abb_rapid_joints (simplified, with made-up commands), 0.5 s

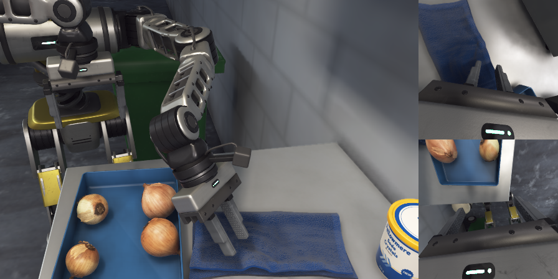R joints 121 5 -101 84 -59 87 -105, 401 45 1050, 0 0 -100, 0 -100 0, 110. L joints 96 16 -106 47 -110 70 73, 697 230 941, 47 33 -82, 57 -82 1, 32. Torso joints 363. Camera 1035 47 1390, -78 31 -55, 36 93 2
T_ROB_R: MoveAbsJ [120.6,5.1,-100.7,83.6,-58.8,86.6,-105.3], v10, fine, tool0;
T_ROB_R: g_MoveTo 110.0;
T_ROB_L: MoveAbsJ [95.7,16.2,-105.7,47.4,-109.7,70.1,72.8], v10, fine, tool0;
T_ROB_L: g_MoveTo 32.1;
Set_torso [363.3];

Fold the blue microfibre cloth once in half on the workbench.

T_ROB_L: MoveAbsJ [94.1,14.3,-105.9,44.8,-110.0,69.0,72.7], v30, fine, tool0;
T_ROB_L: g_MoveTo 29.1;
